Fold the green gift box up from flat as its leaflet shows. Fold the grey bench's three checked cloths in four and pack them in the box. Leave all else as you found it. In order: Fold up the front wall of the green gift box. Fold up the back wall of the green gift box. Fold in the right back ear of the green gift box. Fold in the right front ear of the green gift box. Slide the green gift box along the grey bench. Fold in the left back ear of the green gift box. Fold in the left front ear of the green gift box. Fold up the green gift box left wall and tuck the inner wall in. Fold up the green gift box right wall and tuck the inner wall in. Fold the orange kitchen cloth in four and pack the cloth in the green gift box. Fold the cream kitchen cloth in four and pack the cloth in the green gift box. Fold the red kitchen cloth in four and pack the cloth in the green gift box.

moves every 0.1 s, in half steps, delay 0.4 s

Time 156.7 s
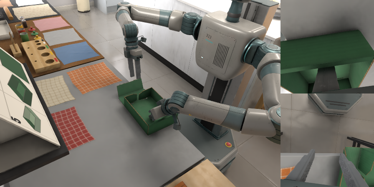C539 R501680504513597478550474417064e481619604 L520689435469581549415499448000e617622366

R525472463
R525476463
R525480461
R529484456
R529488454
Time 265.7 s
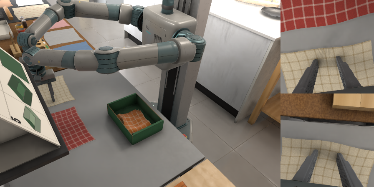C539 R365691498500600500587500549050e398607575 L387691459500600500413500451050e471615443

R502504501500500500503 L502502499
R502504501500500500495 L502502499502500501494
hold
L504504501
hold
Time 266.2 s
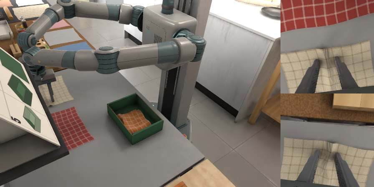C539 R365691498500600500587500549040e398607575 L388691459500600500413500451040e471615443

R502502501500500500492 L504504501500500500493
hold
R502504501500500500493 L502504499500500500492
hold
R502502501500500500493 L502502499500500500493
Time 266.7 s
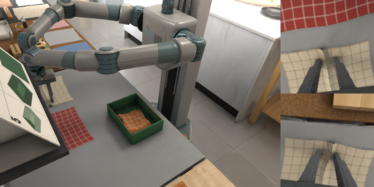C539 R365691498500600500587500549035e398607575 L387691459500600500413500451034e471615443

hold
R502504501500500500493 L504504499500500500493
R502504501500500500493 L504504499500500500493
L504504499500500500495
R502502501
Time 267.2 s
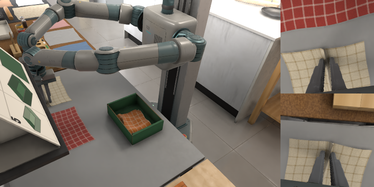C539 R365691498500600500587500549014e398608575 L387691459500600500413500451014e471615443

hold
hold
R502504501500500500495
hold
L502502499
hold
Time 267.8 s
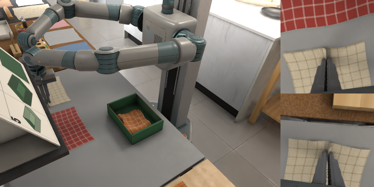C539 R365691498500600500587500549005e398608575 L388691459500600500413500451002e471615443

hold
R502492501 L502492499
R502478501 L502478499
R504456501 L502456499
R504436501 L504436499
R506424500500498500500 L509424498500498500500
R507422498 L509422496
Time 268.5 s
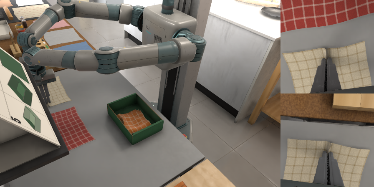C539 R365691498500600500587500549002e398608575 L387691459500600500413500451002e471615443

R506426493e508468488 L512428495
R506428493500498500500e508464486 L511430497502498499500
R508434494502496501500 L514436495502496499500
R510436494 L516438496500494500500e506464502
R510442492500496500500 L518442497
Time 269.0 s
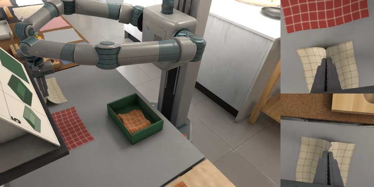C539 R366677498500600500587500550002e398602576 L388677459500600500413500450002e472608442

R510446492500496500500 L518446497500496500500
R510456494500496500500 L518458497
R510468494 L513468497
R507480496500498500500 L509482498500498500500
hold
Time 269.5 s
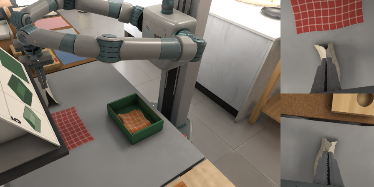C539 R367664496500600500586500552002e400595575 L390664458500600500415500448002e474600441

hold
hold
L504498499
hold
hold
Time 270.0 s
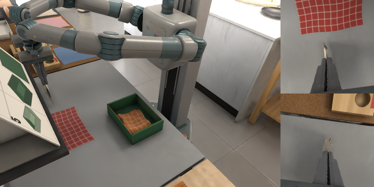C539 R368659495500600500585500553002e401592574 L392659458500600501415501447002e475596440

hold
hold
R502498501
hold
hold
